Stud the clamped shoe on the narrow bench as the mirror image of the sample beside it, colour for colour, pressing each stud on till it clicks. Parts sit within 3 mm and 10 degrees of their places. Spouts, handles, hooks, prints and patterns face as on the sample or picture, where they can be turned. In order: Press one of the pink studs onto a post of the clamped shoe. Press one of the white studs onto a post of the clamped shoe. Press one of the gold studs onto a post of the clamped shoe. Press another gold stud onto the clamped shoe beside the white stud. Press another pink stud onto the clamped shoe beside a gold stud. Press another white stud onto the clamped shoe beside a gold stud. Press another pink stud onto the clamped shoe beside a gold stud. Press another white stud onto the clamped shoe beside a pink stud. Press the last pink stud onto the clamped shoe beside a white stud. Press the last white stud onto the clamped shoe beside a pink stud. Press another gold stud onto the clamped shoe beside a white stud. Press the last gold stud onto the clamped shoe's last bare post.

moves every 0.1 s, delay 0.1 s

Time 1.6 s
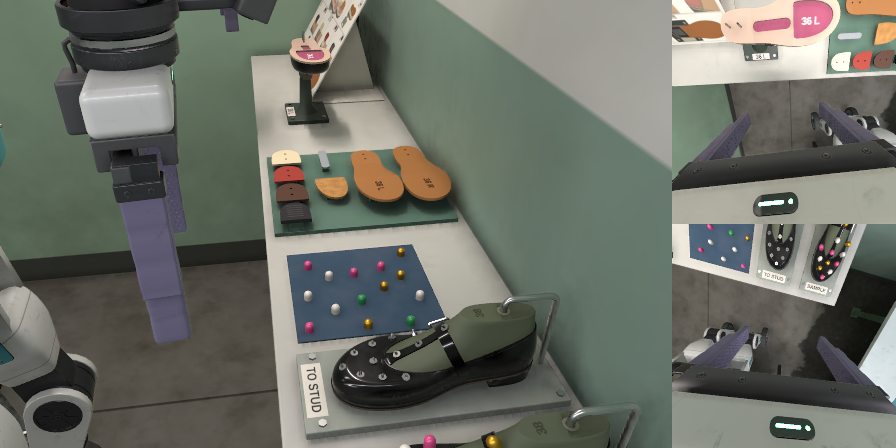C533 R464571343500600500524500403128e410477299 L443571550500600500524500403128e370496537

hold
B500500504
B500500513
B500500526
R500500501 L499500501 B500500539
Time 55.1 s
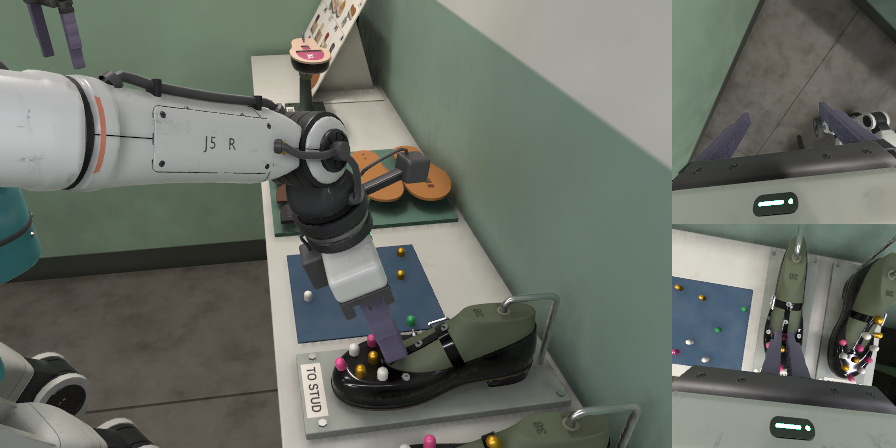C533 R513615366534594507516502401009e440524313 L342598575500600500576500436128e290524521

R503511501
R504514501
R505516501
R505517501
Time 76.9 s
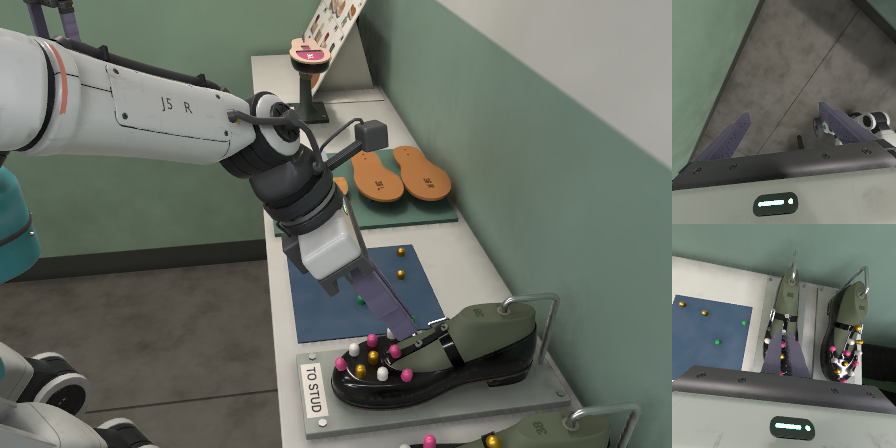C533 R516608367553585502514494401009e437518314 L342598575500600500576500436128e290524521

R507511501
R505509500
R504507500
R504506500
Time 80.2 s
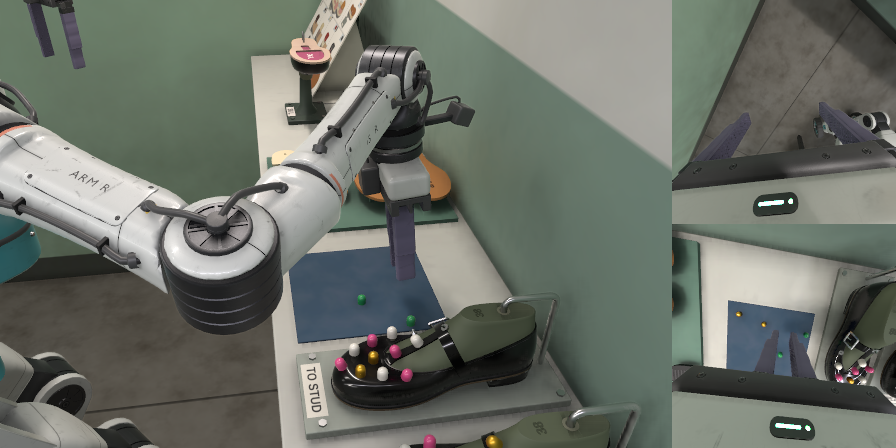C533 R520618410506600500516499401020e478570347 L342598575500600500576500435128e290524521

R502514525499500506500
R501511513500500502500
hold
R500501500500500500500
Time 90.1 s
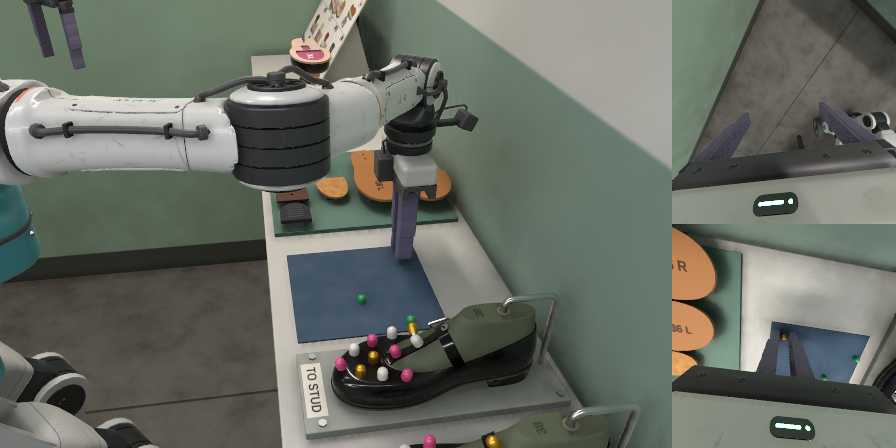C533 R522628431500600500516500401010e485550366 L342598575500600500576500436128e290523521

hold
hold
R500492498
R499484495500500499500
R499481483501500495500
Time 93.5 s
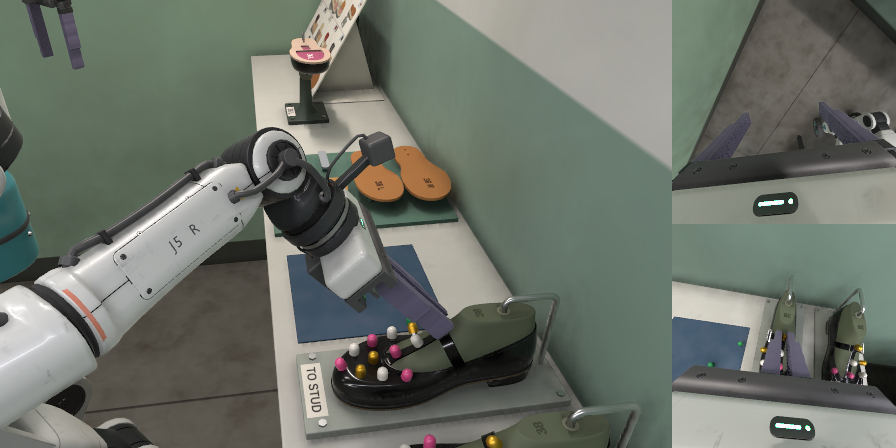C533 R526607368566574507514496401010e436567306 L342598575500600500576500435128e290524521

hold
hold
R505507500500500501510
R501502500500500501506
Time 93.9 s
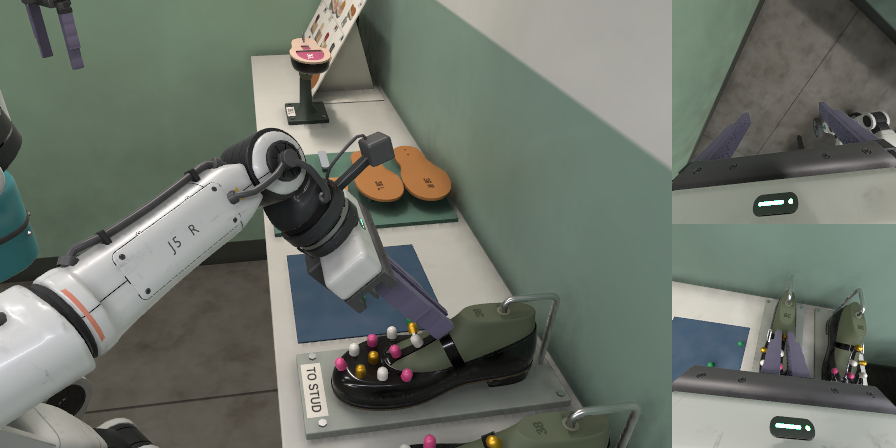C533 R526607368566575507514496401009e435567306 L342599575500600500576500436128e290524521

R500501500
hold
hold
hold
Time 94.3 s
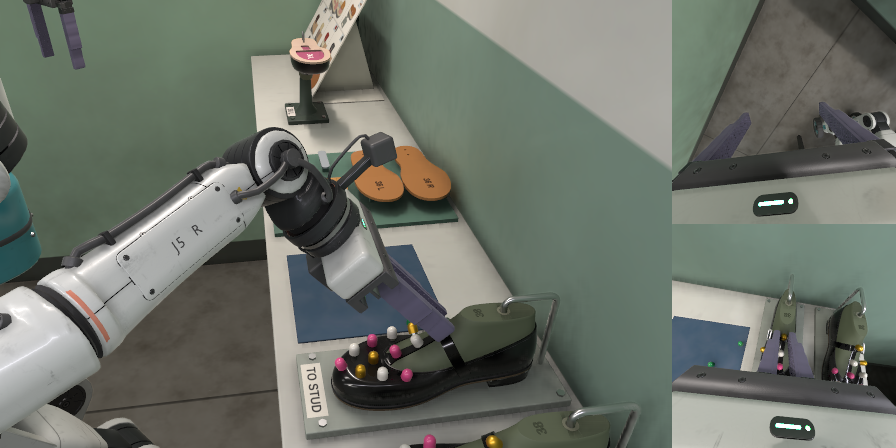C533 R526608369566575507514497401016e435567305 L342598575500600500576500436128e290524521

hold
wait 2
R494494500
R487486499500500502524
R480479501499500507500e505499502
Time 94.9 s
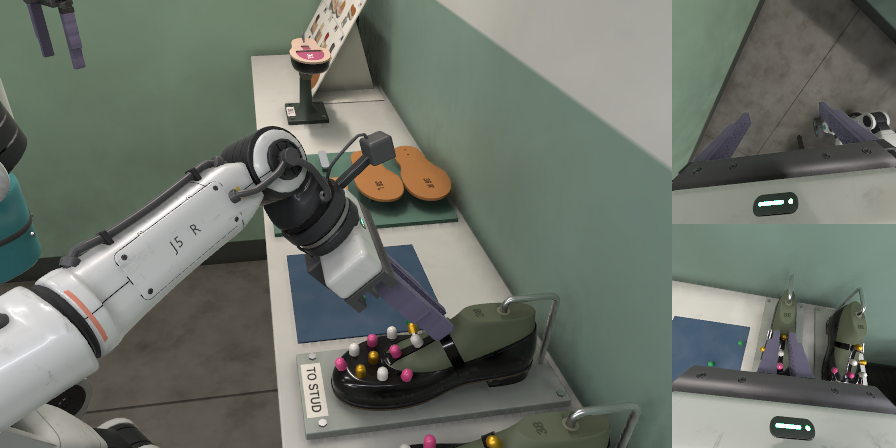C533 R524606368566575507514497401016e434567305 L342598575500600500576500436128e290524521

R475476504499500513500e516497506
R472475508499500515500e524493510
R471477510498500515500e527489511
R477482510498500512500e524491510
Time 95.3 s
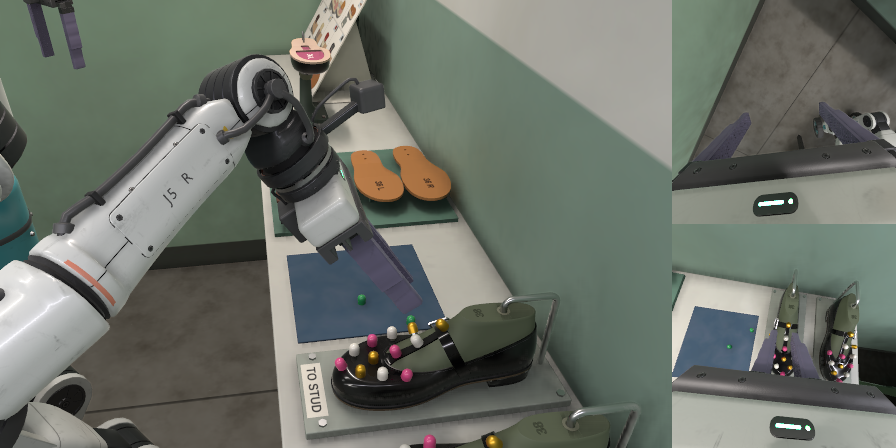C533 R513595371551586506515498401040e443564308 L342598575500600500576500436128e290523521

R484489508499500508500
R492494504
hold
R500500500
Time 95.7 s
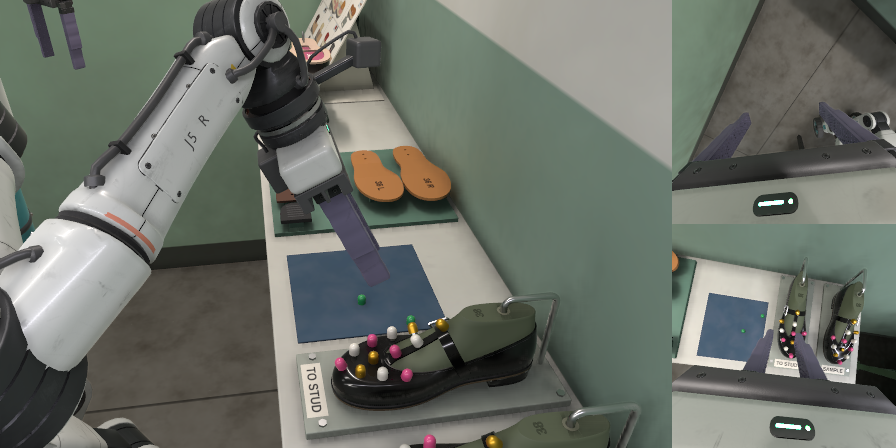C533 R507591373543590505515498401040e447563310 L342598575500600500576500436128e290524521

hold
hold
hold
hold
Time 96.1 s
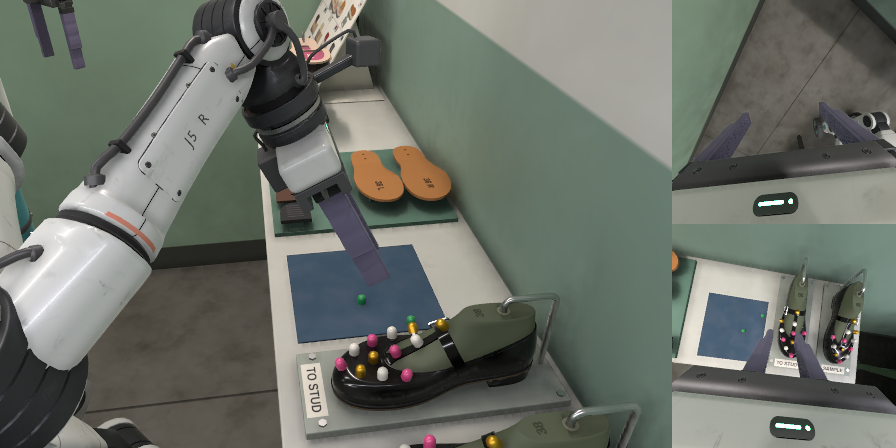C533 R507591373542590505515498401040e447563310 L342598575500600500576500436128e290524521

hold
hold
hold
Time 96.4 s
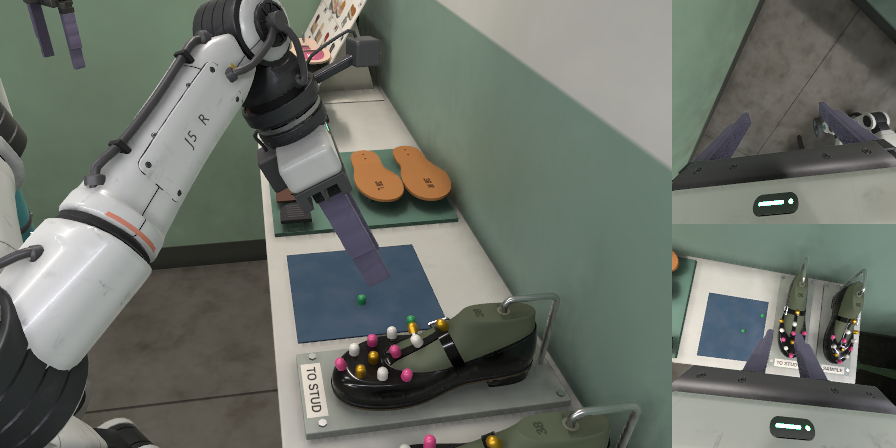C533 R507591373542590505515498401040e447563310 L342598575500600500576500436128e290524521

hold
hold
hold
hold
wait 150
done
